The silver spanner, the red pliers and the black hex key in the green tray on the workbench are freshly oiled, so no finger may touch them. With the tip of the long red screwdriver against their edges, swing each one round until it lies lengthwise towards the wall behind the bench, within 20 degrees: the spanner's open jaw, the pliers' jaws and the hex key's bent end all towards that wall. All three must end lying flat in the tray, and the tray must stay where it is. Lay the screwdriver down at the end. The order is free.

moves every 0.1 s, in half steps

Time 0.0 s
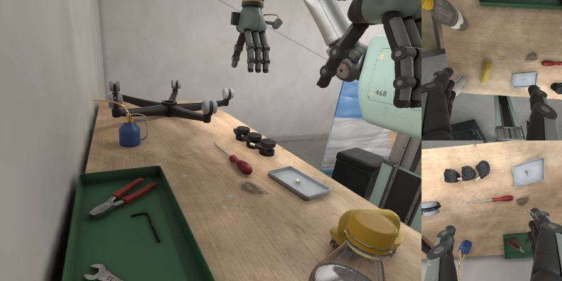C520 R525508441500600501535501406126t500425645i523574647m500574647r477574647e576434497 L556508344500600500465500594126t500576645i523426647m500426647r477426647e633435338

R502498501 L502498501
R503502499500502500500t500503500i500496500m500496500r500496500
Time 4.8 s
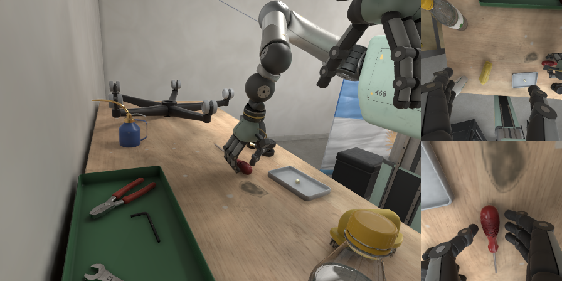C520 R529579422494599515408501461045t500467645i523530646m500530646r477531646e549472474 L556508344500600500465500594126t500576645i523426647m500426647r477426647e633435338

R502510501t500501500i500499500m500499500r500499500
R502502501t500502500i500498500m500498500r500498500
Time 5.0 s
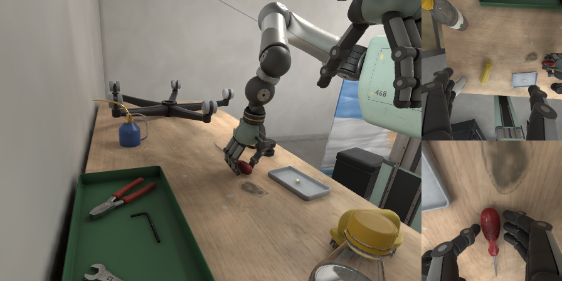C520 R529580422494599515408501461039t500471644i523528646m500528646r477528646e549473474 L556508344500600500465500594126t500576645i523426647m500426647r477426647e633435338

Rt500508498i500495499m500495499r500495499
Rt500501500i500499500m500499500r500499500
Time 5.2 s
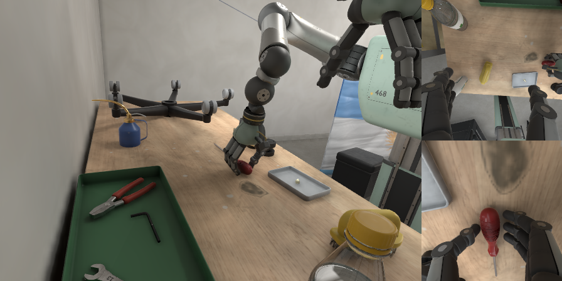C520 R529580422494599515408500461037t500472644i523527646m500527646r477527646e549473474 L556508344500600500465500594126t500576645i523426647m500426647r477426647e633435338

Rt500503500i500497500m500497500r500497500
Rt500503501i500496500m500496500r500496500
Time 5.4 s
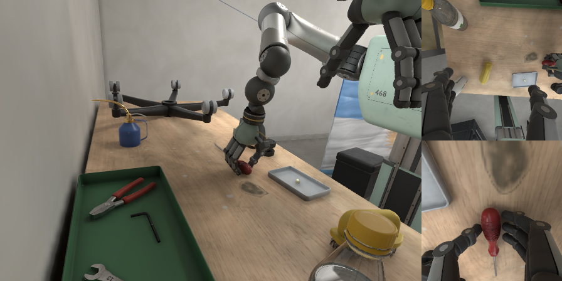C520 R529580422494599515408500461034t500474644i523526646m500526646r477526646e549473474 L556508344500600500465500594126t500576645i523426647m500426647r477426647e633435338

Rt500503501i500496500m500496500r500496500
Rt500504500i500496500m500496500r500496500
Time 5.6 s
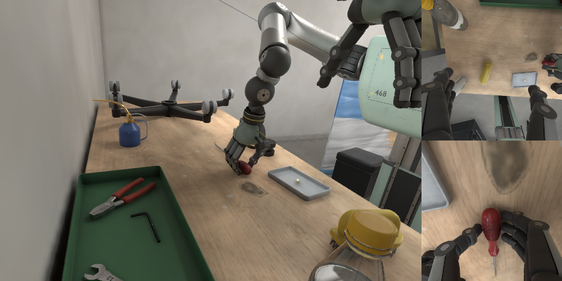C520 R529580421494599515408500461030t500475645i523523646m500523646r477523646e549473474 L556508344500600500465500594126t500576645i523426647m500426647r477426647e633435338

Rt500499500i500496500m500501500r500496500
Ri500496500r500496500
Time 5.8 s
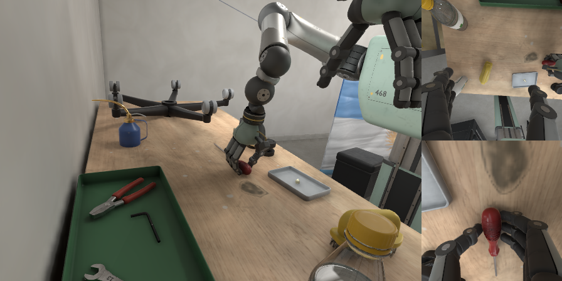C520 R529580421494599515408500461030t500476645i523522646m500523647r477521646e549473474 L556508344500600500465500594126t500576645i523426647m500426647r477426647e633435338

Ri500501500r500496500
Rr500496500
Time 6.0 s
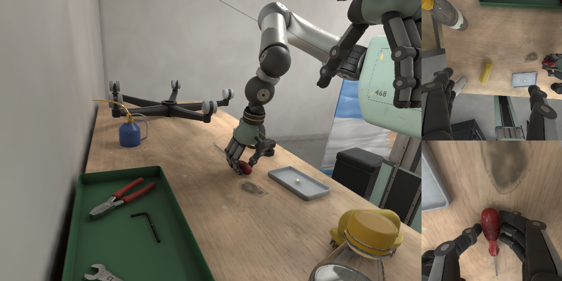C520 R529580421494599515408500461032t500475645i523520646m500524646r477520646e549473474 L556508344500600500465500594126t500576645i523426647m500426647r477426647e633435338

Ri500502500r500496500
Rt500511497i500494499m500495499r500495499
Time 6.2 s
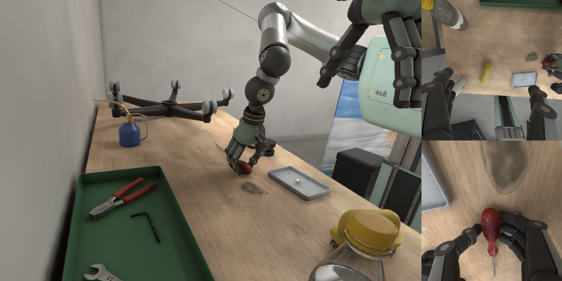C520 R529580421494599515408500461032t500474645i523522646m500524646r477518646e549473474 L556508344500600500465500594126t500576645i523426647m500426647r477426647e633435338

Rt500521493i500488497m500489498r500491497
R502498501t500518494i500489497m500491498r500493497
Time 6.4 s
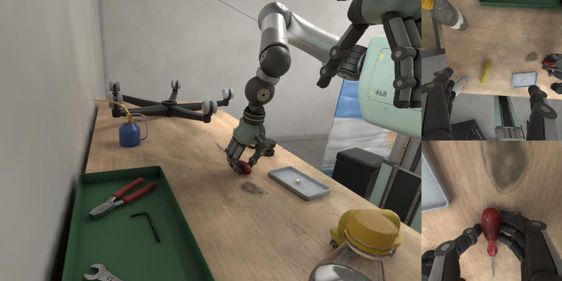C520 R529580421494599515408500461028t500477644i523521646m500522646r477517647e549473474 L556508344500600500465500594126t500576645i523426647m500426647r477426647e633435338

R502488501t500519492i500489496m500491497r500490496
R502476501t500520492i500488496m500490497r500489496
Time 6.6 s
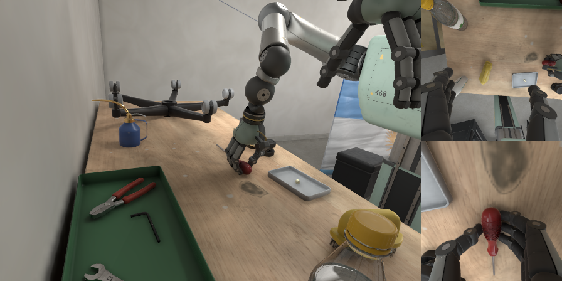C520 R529580421494599515408500461027t500477644i523520646m500522646r477517646e549473474 L556508344500600500465500594126t500576645i523426647m500426647r477426647e633435338

R503460502t500522491i500487496m500489496r500488495
R503450502m500489497r500488496
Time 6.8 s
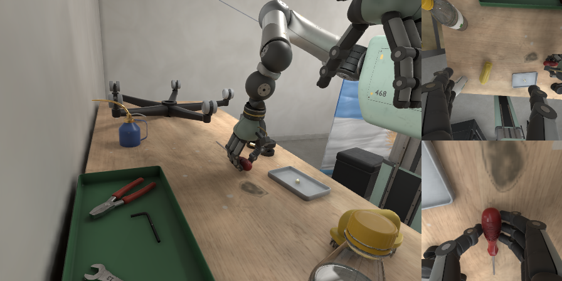C520 R529576421494599515408500461027t500477644i523520646m500522646r477517646e550470475 L556508344500600500465500594126t500576645i523426647m500426647r477426647e633435338

R502454501t500524490i500485495m500487496r500486495
R502468501t500527488i500484495m500486496r500485495
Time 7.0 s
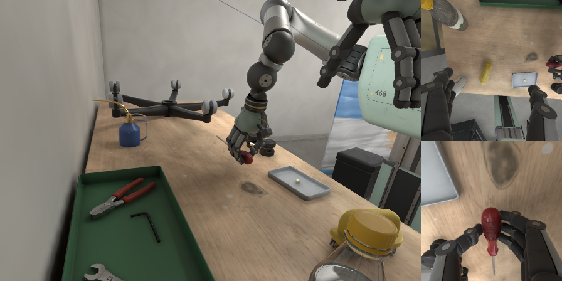C520 R529571421494599514408500461026t500477644i523520646m500522646r477517646e551468476 L557508344500600500465500594126t500576645i523426647m500426647r477426647e633435338

Rt500530486i500482494m500484495r500483494
R502494501
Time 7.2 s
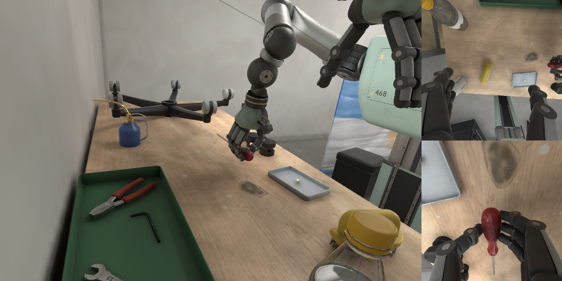C520 R529569421494599514408500461026t500478644i523520646m500521646r477517646e551467476 L557508344500600500465500594126t500576645i523426647m500426647r477426647e633435338

Rr500483493
hold
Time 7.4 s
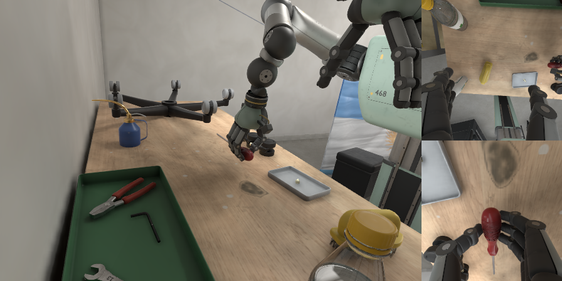C520 R529569421494599515408500461026t500478644i523520646m500521646r477517646e551467476 L556508344500600500465500594126t500576645i523426647m500426647r477426647e633435338

R502496501
R498490496496500502500e503494499
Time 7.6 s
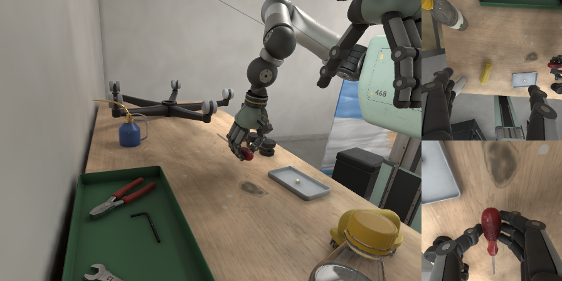C520 R529569421494599514408500461026t500478644i523520646m500521646r477517646e551467476 L556508344500600500465500594126t500576645i523426647m500426647r477426647e633435338

R490480489492500502500e504490505
R479464481485504502500e502488515
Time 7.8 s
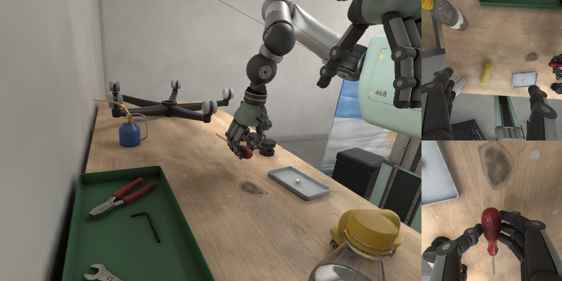C520 R527566420493599511408498461026t500478644i523520646m500521646r477517646e552466477 L556508344500600500465500594126t500576645i523426647m500426647r477426647e633435338

R469448470479506504500
R459430464471506506500
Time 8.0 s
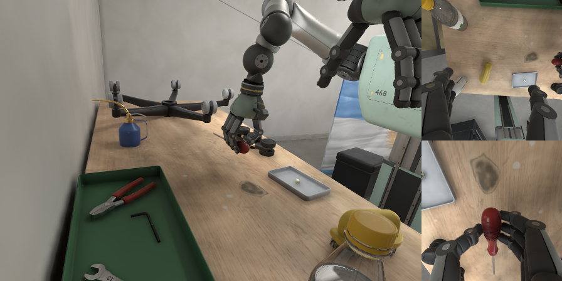C520 R523560415492600502407493464026t500478644i523520646m500521646r477517646e552464480 L556508344500600500465500594126t500576645i523426647m500426647r477426647e633434338

R452422460466506506500
R447422457466508506500
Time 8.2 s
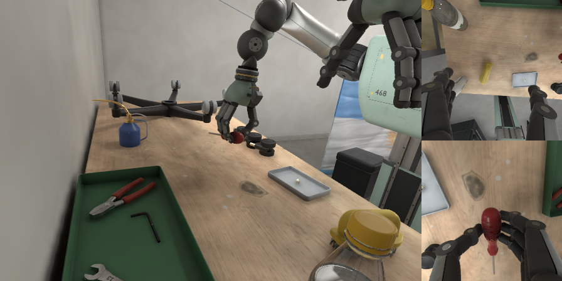C520 R517552411490599489406487468026t500478644i523520646m500521646r477517646e552463485 L556508344500600500465500594126t500576645i523426647m500426647r477426647e633434338

R445424456466508506500
R450432463466508506500e500500531
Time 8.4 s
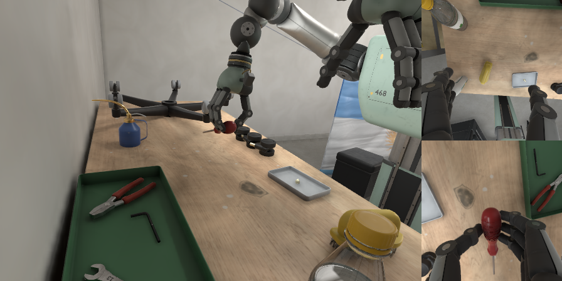C520 R511544405487597477406481473026t500478644i523520646m500521646r477517646e552462488 L556508344500600500465500594126t500576645i523426647m500426647r477426647e633434338

R455438471465508507500e500504539
R459442478464508506500e497512545
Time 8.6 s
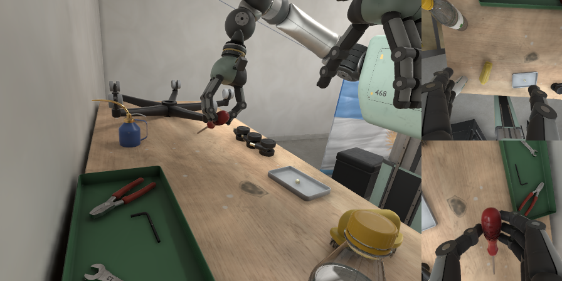C520 R506538402484593466405476478026t500478644i523520646m500521646r477517646e552462492 L556508344500600500465500594126t500576645i523426647m500426647r477426647e633435338

R460446485464506506500
R459452487464508506500
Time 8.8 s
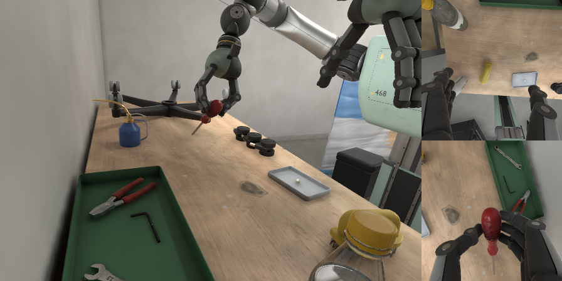C520 R503534401482588457405472483026t500478644i523520646m500521646r477517646e552464498 L556508344500600500465500594126t500576645i523426647m500426647r477426647e633435338

R456456483464508506500
R456458483464508506500
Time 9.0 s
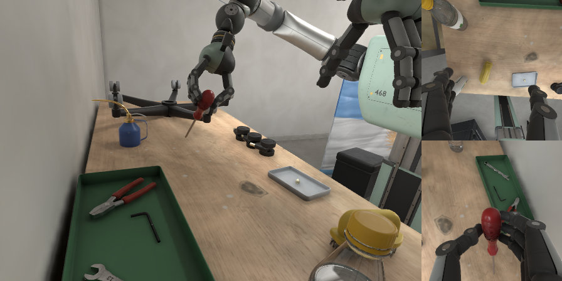C520 R496528398478579443406468491026t500478644i523520646m500521646r477517646e551467503 L556508345500600500465500594126t500576645i523426647m500426647r477426647e633435338

R459462487464508506500
R459466490464508506500
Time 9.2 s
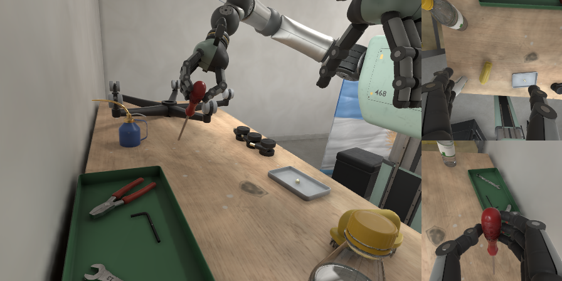C520 R491524396474571434406465499026t500478644i523520646m500521646r477517646e551471507 L556508344500600500465500594126t500576645i523426647m500426647r477426647e633435338

R461468491464508506500
R462472494465508507500e495538527
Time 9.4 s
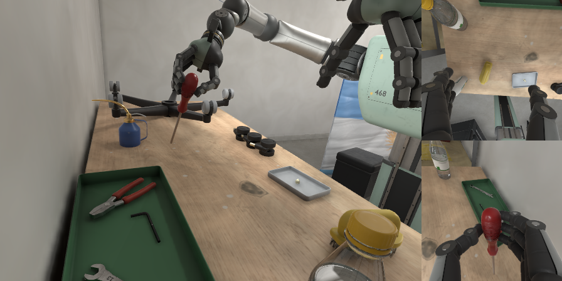C520 R487521395471561426407463506026t500478644i523520646m500521646r477517646e550476511 L556508344500600500465500594126t500576645i523426647m500426647r477426647e633435338

R463476496465508507500e496540526
R465480496464506506500e496548523
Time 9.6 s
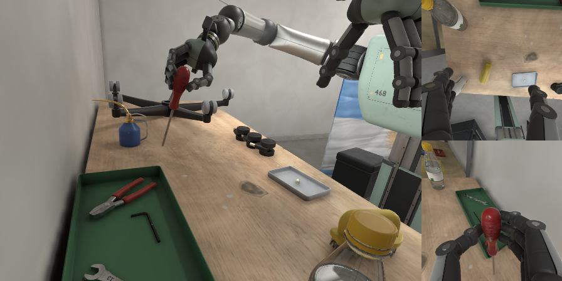C520 R482518395467550420408462514026t500478644i523520646m500521646r477517646e550480514 L556508345500600500465500594126t500576645i523426647m500426647r477426647e633434338

R466482498464508506500
R466486498464508506500
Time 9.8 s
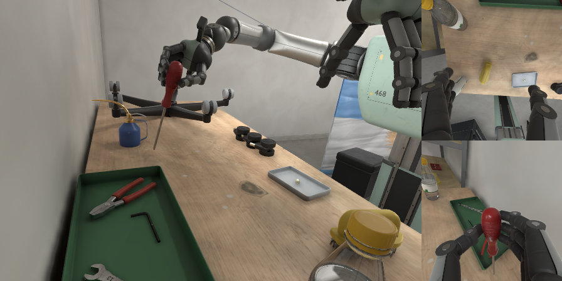C520 R479517394465541416409462519026t500478644i523520646m500521646r477517646e550485517 L556508345500600500465500594126t500576645i523426647m500426647r477426647e633435338

R467490501464508506500
R474498505464508506500
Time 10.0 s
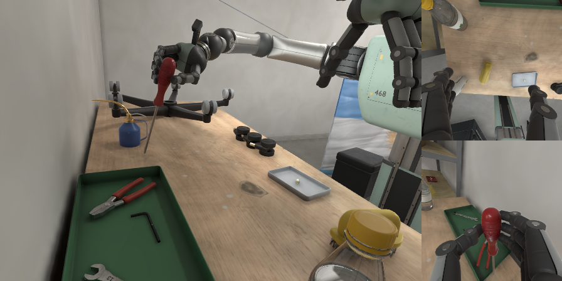C520 R475516394462529412411464527026t500478644i523520646m500521646r477517646e549491519 L556508345500600500465500594126t500576645i523426647m500426647r477426647e633435338

R478502510466508506500
R479514504469506505500
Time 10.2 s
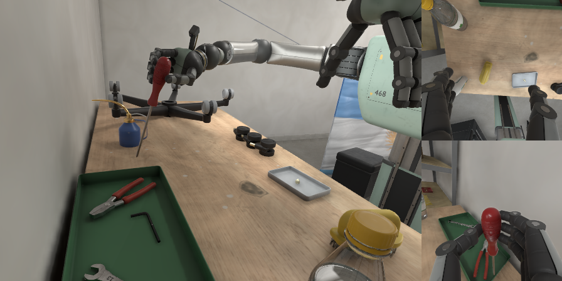C520 R472516395458515410413466535026t500478644i523520646m500521646r477517646e549497520 L556508345500600500465500594126t500576645i523426647m500426647r477426647e633435338

R478524498474506505500e495568485
R486526496482504503500
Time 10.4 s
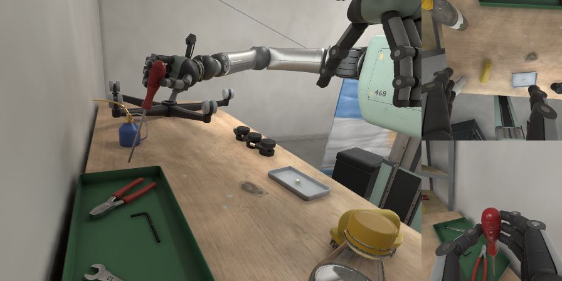C520 R469519395456506410414468540026t500478644i523520646m500521646r477517646e549504519 L556507345500600500465500594126t500576645i523426647m500426647r477426647e633435338

R493518500487502502500
R502504501492502502500
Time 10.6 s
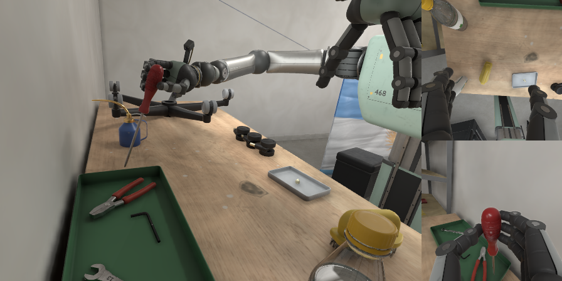C520 R468521395456502410414470542026t500478644i523520646m500521646r477517646e549508519 L556508344500600500465500594126t500576645i523426647m500426647r477426647e633434338

R504500500
hold
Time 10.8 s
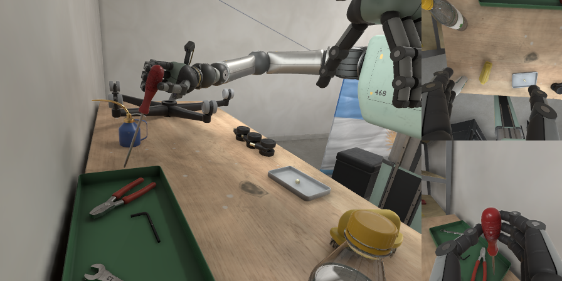C520 R468521395455502411415469542026t500478644i523520646m500521646r477517646e549509519 L556508345500600500465500594126t500576645i523426647m500426647r477426647e633434337

hold
hold
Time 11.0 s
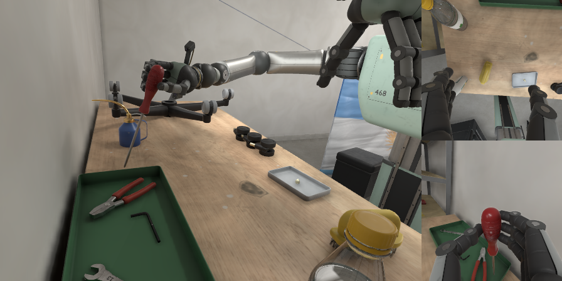C520 R468521395455502411415469542026t500478644i523520646m500521646r477517646e549509519 L556507345500600500465500594126t500576645i523426647m500426647r477426647e633434338

hold
hold
R504498498
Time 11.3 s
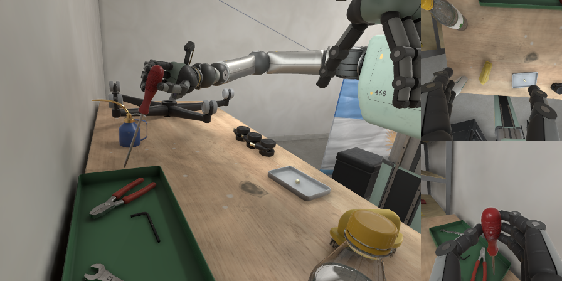C520 R468521395455502411415469542026t500478644i523520646m500521646r477517646e549509519 L556508344500600500465500594126t500576645i523426647m500426647r477426647e633434338

L504498500
hold
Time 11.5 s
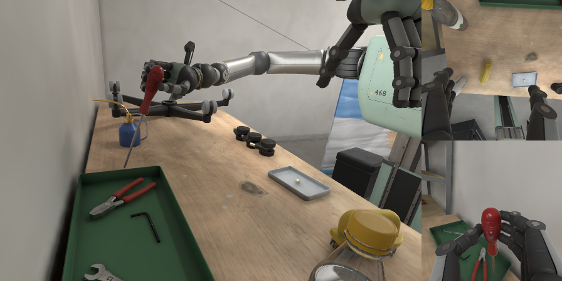C520 R468521395455502411415469542026t500478644i523520646m500521646r477517646e549509518 L556508345500600500465500594126t500576645i523426647m500426647r477426647e633434338

hold
R505506508
R504518512
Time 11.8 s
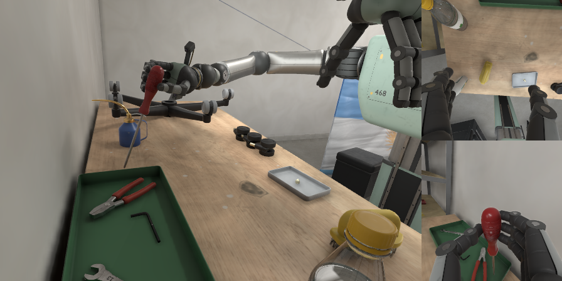C520 R468521395455502411415469542026t500478644i523520646m500521646r477517646e549509519 L556508344500600500465500594126t500576645i523426647m500426647r477426647e633434338

R504534512
R506544506
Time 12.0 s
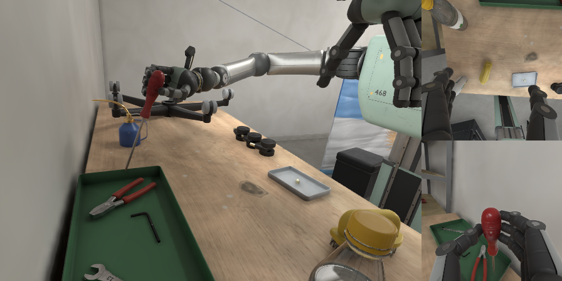C520 R469525396455502411415469542026t500478644i523520646m500521646r477517646e549511519 L556507345500600500465500594126t500576645i523426647m500426647r477426647e633434338

R508542502
R509530496
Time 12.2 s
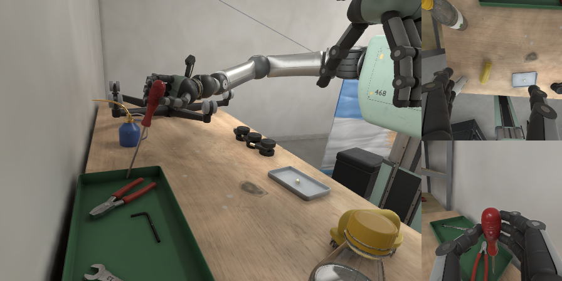C520 R469529397455502411415470542026t500478644i523520646m500521646r477517646e550514519 L556507345500600500465500594126t500576645i523426647m500426647r477426647e633434338

R513514494
R521502492
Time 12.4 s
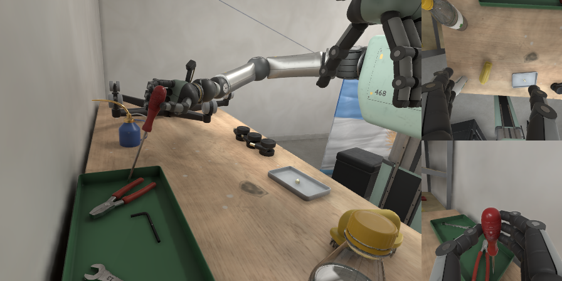C520 R470532396455502411415469542026t500478644i523520646m500521646r477517646e550515519 L556508345500600500465500594126t500576645i523426647m500426647r477426647e633434338

R531496491e501496503
R541496490e501496505
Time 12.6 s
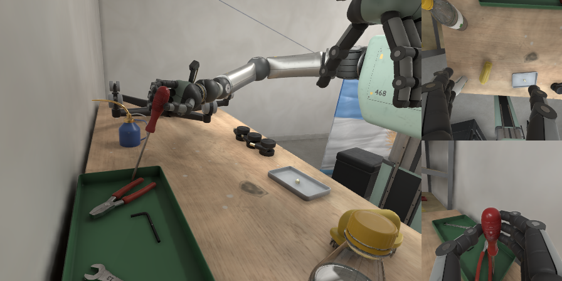C520 R473532395455502411415469542026t500478644i523520646m500521646r477517646e550515520 L556508345500600500465500594126t500576645i523426647m500426647r477426647e633434338

R543496486e501496505
R542498483
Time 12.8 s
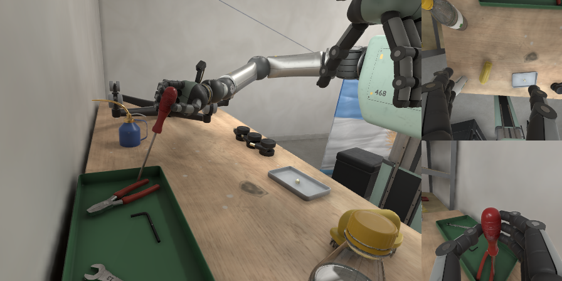C520 R477532394455502411415469542026t500478644i523519646m500521646r477517646e551514521 L556508345500600500465500594126t500576645i523426647m500426647r477426647e633435338

R540498480
R538498476t500529487m500484494
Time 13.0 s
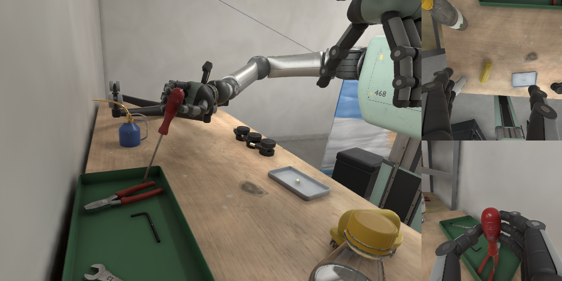C520 R481532392455502411415469542026t500478644i523519646m500521646r477517646e551514521 L556507345500600500465500594126t500576645i523426647m500426647r477426647e633435338

R529498478
R522496483
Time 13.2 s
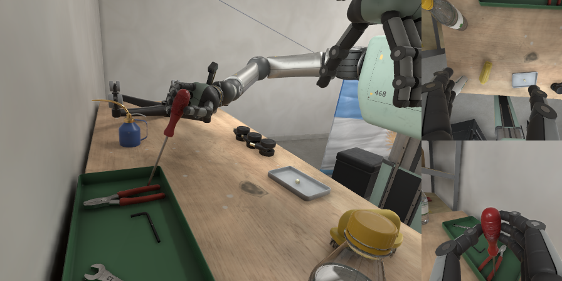C520 R484532389455502411415469542026t500478644i523519646m500521646r477517646e550515521 L556507345500600500465500594126t500576645i523426647m500426647r477426647e633435338

R510484494500498500500
R502470501500496500500
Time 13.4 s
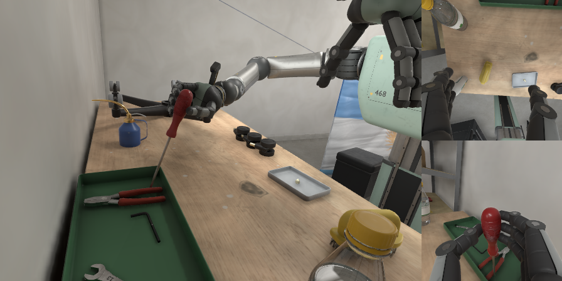C520 R486531388455502411415469542026t500478644i523519646m500521646r477517646e550514521 L556508344500600500465500594126t500576645i523426647m500426647r477426647e633435338

R500460500500494500500
R504462489500492500500t500524491i500485495m500487496r500486495
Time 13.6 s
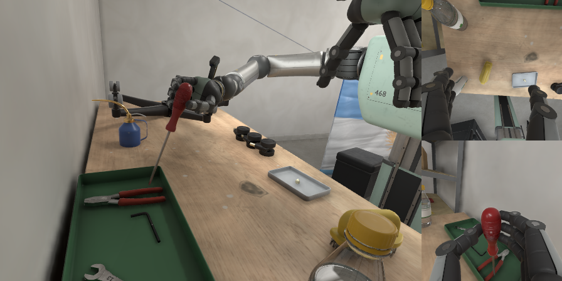C520 R485528389457502410414469541026t500478644i523519646m500521646r477517646e550513521 L556508344500600500465500594126t500576645i523426647m500426647r477426647e633435338

R518472462500492500500t500523491e487484471
R529488436500492500500t500526489i500484494m500485495r500485494
